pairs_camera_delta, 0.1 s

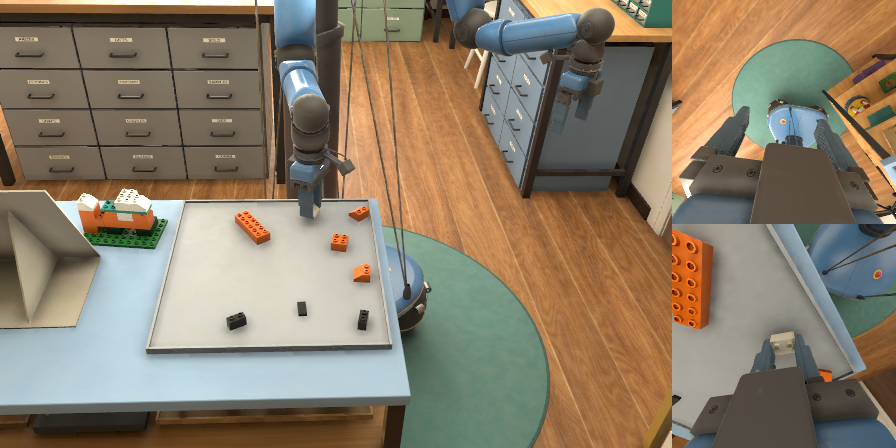R -55 -37 1372, -2 80 60, 39 -55 74, 30. L 545 -241 1485, -2 80 60, -74 39 -55, 94. Base. Camera 1698, 2 -80 -60

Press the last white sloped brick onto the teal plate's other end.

R: position x=-12 y=-21 z=-17 rotation rx=+0.2 ry=-2.8 rz=-2.1 grip=-30 | L: position x=+0 y=+0 z=+0 | base forward=+0 left=+0 turn_left=+0.0
